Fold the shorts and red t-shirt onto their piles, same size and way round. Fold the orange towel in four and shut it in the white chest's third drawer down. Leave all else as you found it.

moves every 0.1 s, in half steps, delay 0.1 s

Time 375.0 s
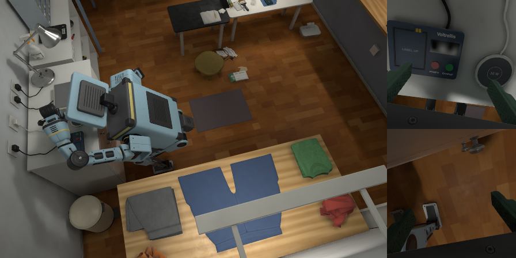C564 R333985527500600501481499598110e382940585 L305865424500600500481500598110e344841365

hold
E492495
E470483
E439466
E406448
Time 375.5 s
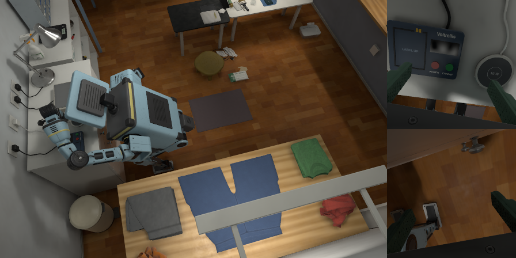C564 R333985527500600501481499598110e382940585 L305865424500600500481500598110e344841365

E377432
E358421
E349415
E352417
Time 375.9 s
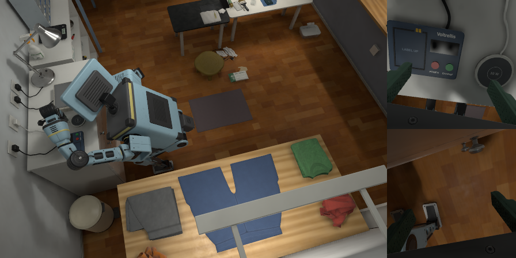C564 R333985527500600501481499598110e382940585 L305865424500600500481500598110e344841365

E366424
E389438
E422456
hold
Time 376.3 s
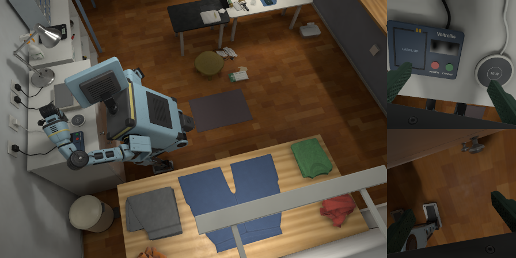C564 R333985527500600501481499598110e382940585 L305865424500600500481500598110e344841365

hold
hold
hold
hold
hold
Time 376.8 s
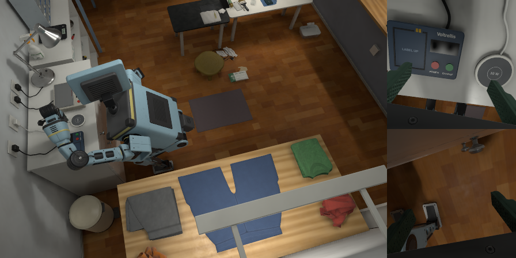C564 R333985527500600501481499598110e382940585 L305865424500600500481500598110e344841365

hold
E502500
E513500
E533500
E557500
E581500
E604500
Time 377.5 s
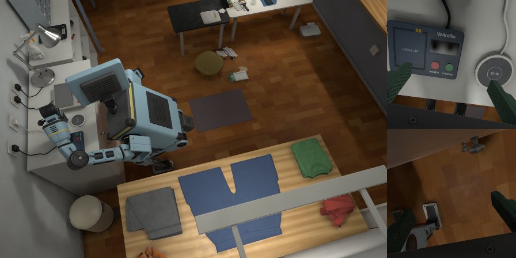C564 R333985527500600501481499598110e382940585 L305865424500600500481500598110e344841365

E625500
E645500
E660500
E671500
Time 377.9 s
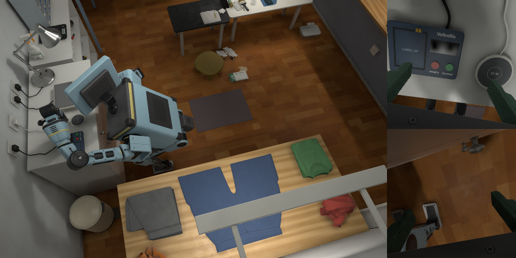C564 R333985527500600501481499598110e382940585 L305865424500600500481500598110e344841365

E679500
E683500
E683500
E679500
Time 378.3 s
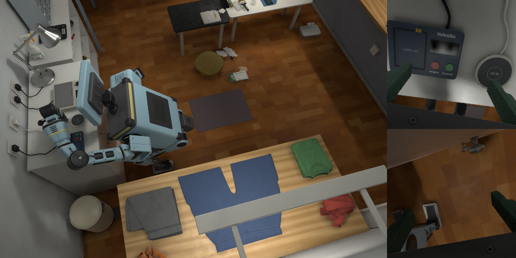C564 R333985527500600501481499598110e382940585 L305865424500600500481500598110e344841365

E671500
E658500
E642500
E623500
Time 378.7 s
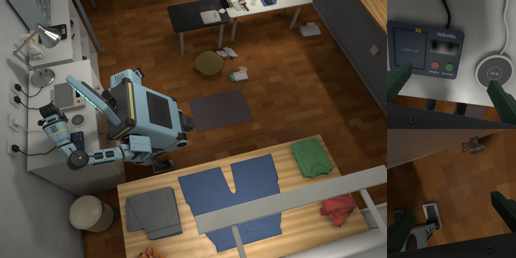C564 R333985527500600501481499598110e382940585 L305865424500600500481500598110e344841365

E602500
E578500
E553500
hold
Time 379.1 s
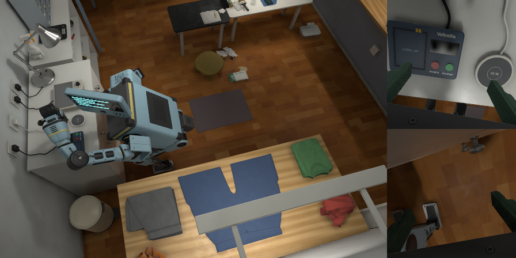C564 R333985527500600501481499598110e382940585 L305865424500600500481500598110e344841365

hold
hold
hold
hold
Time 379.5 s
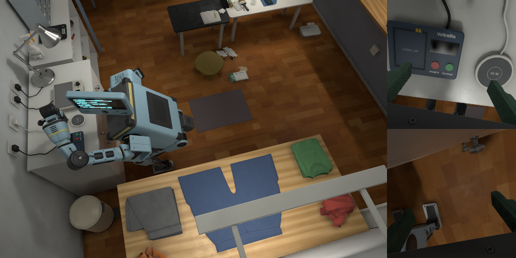C564 R333985527500600501481499598110e382940585 L305865424500600500481500598110e344841365

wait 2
E500505
E502526
E504558
E506590
E507607
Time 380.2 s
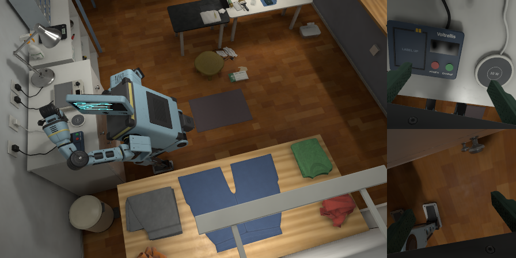C564 R333985527500600501481499598110e382940585 L305865424500600500481500598110e344841365

E507604
E505582
hold
hold
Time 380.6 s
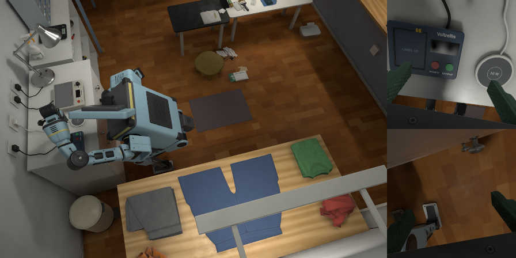C564 R333985527500600501481499598110e382940585 L305865424500600500481500598110e344841365

hold
hold
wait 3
B499500500
B493498500
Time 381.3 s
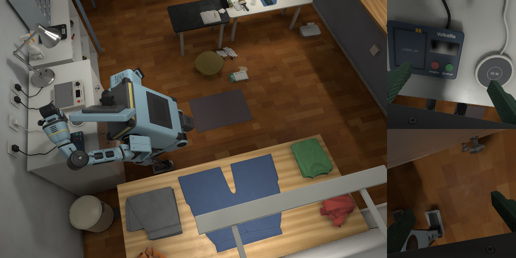C564 R333985527500600501481499598110e382940585 L305865424500600500481500598110e344841365

B484495500
B474492500
B465489500
B457487500
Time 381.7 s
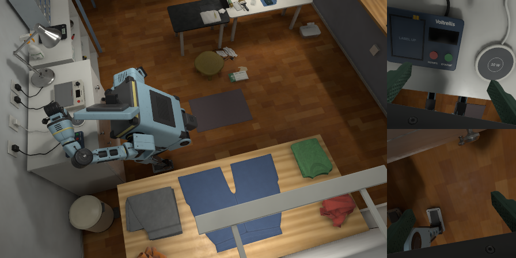C564 R340985531501600501481499598110e387940588 L312865428501600501481500598110e349841368

B450485500
B444483500
B439482500
B436481500
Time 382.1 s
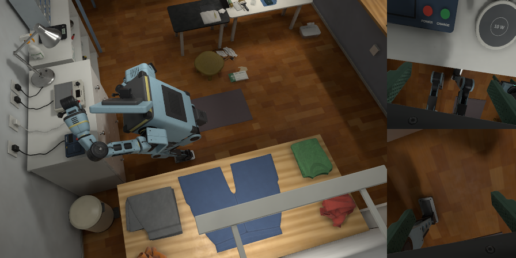C564 R361985542500600501481499598110e406940598 L333865439500600500481500598110e368841378

B434480500
B434480501
B434480501
B437481500
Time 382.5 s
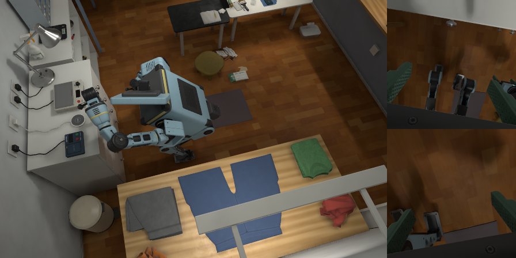C564 R387985556500600501481500598110e432940612 L359865453500600500481500598110e394841392

B441482500
B447484500
B453486500
B460488500
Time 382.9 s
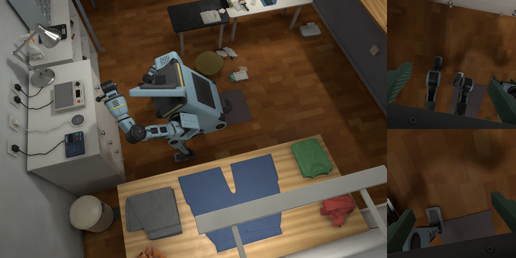C564 R410985568500600501481500598110e456940625 L382865465500600500481500598110e418841404

B468490500
B477493500
B486496500
hold
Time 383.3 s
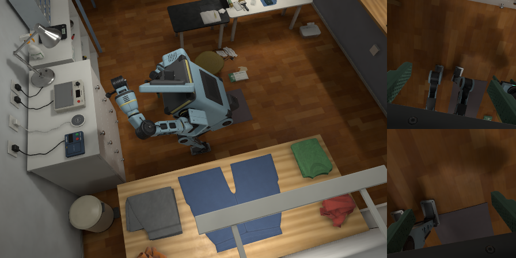C564 R422985574500600501481500598110e469940632 L394865471500600500481500598110e432841411

hold
hold
hold
hold
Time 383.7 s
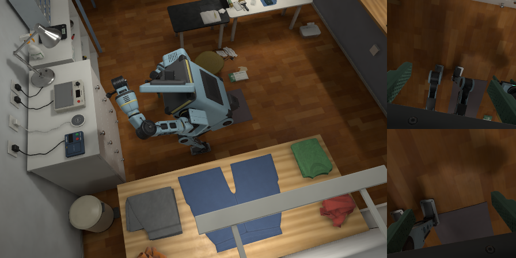C564 R422985574500600501481499598110e470940632 L394865471500600500481500598110e433841412

hold
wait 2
R500494500 L500494500
R500486500e500486502 L502486500e494500502
R500480500e500476502 L502478500e492496502
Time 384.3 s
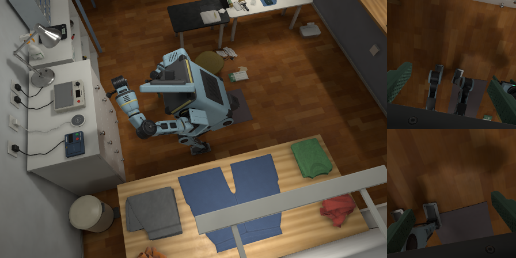C564 R422984574500600501481500598110e470940632 L394864471500600500481500598110e433841412

R498474500e502470500 L502472500e494488504
R500468500e502466500 L502468500e498480506
R500460500e502460500 L500460500e502470506
R500456500500500502500e500456500 L500456500500500502500e504464508
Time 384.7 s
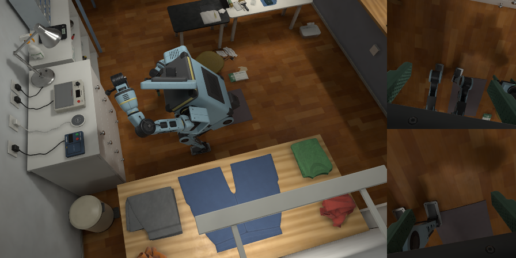C564 R422977574500600501481500598110e470934632 L395857471500600500481500598110e432838413

R498450500e498456500 L500450500e506458510
R500448500e498458500 L500448500e508454510
R500456500e500460498 L500456502e508456508
R500458500e500460498 L500460500e508458506
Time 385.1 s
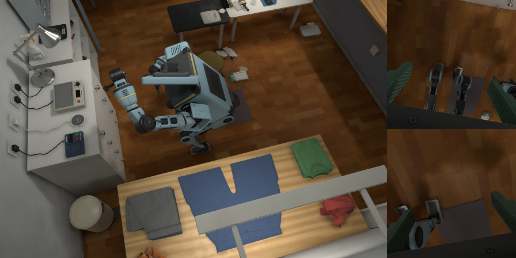C564 R422966574499600501481499598110e470925633 L395846471499600500481499598110e433830415

R500458500e498460498 L500458500e508456506
R500462500e500462500 L500462500e508460504
R500462500e500462500 L500462500e506460506
R500462500e500462498 L500462500e506460504
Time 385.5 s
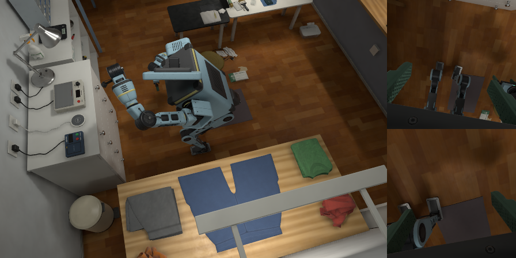C564 R422958574499600501481499598110e470917632 L395838471499600500481499598110e435821416

R498460500e498462498 L500458500e506458506
R500460500e500462498 L500460500e506458506
R500456500e498460500 L500458500e506458506
R500458500e498462500 L500460500e506460506
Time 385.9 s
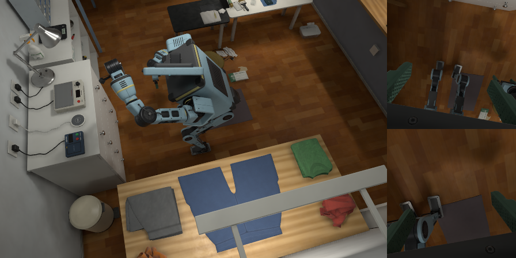C564 R422949574499600501481499598110e470908632 L395829471499600500481499598110e436812417

R500460500e498462500 L500460500e506460506
R500462500e500462500 L500460500e506458504
R500462500e500462500 L500460500e506458504
R500460500e500462500 L500460500e506458504
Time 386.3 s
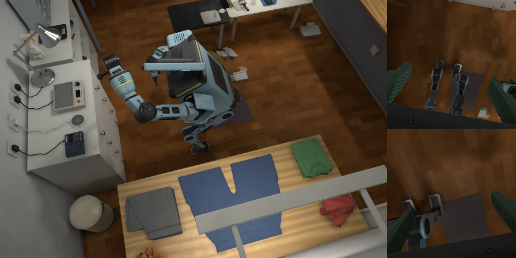C564 R421940574499600501481499598110e470900632 L395820471499600500481499598110e438803418

R500460500e498462500 L500462500e506460504
R498460500e498462500 L500460500e506460504
R498460500e500462500 L500460500e506460504
R500458500e500460500 L500456498e506458506
